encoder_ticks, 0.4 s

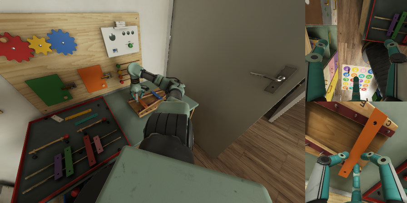R joints -10 72 25 91 118 -130 -12, 319 -632 71, 0 0 -100, 62 78 0, 30, tips 0 -28 147, 19 10 145, -17 11 145. L joints 113 19 -103 70 -105 113 -78, 578 116 275, 0 0 -100, 0 -100 0, 142, tips 0 82 147, 71 -41 147, -71 -41 147. Torso joints 234. Base. Head -75 41. Camera 47 -84 577, 20 -72 -66, -96 -27 0
1930,2863,2336,3081,3396,569,1913,30,0,-28,147,19,10,145,-17,11,145,3331,2265,873,2843,852,3332,1158,142,0,82,147,71,-41,147,-71,-41,147,234,0,0,2048,1200,2519

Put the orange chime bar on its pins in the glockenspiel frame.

1965,2882,2271,3044,3415,583,1910,16,0,-15,142,18,3,144,-14,2,143,3331,2265,873,2843,852,3332,1158,142,0,82,147,71,-41,147,-71,-41,147,234,0,0,2048,1201,2520
